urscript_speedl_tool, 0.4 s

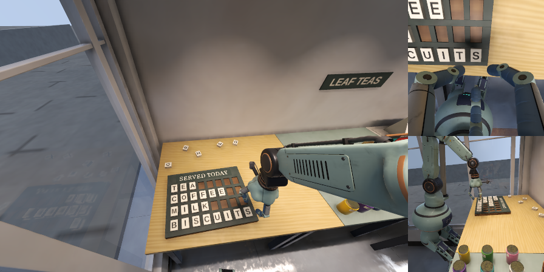R 192 530 218, -1 100 1, 94 1 -34, 42, tips 0 -29 147, 26 14 147, -25 14 146. Base. Camera 671, 0 66 75, 100 0 0

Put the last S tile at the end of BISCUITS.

speedl(in_tool([0.000, 0.000, -0.018, -0.02, 0.00, 0.00]), a=5)
rq_move(179)
set_thumb([0.000, 0.000, 0.000])
set_index([0.000, 0.000, 0.000])
set_middle([0.000, 0.000, 0.000])
set_base([0.000, 0.000, 0.000])
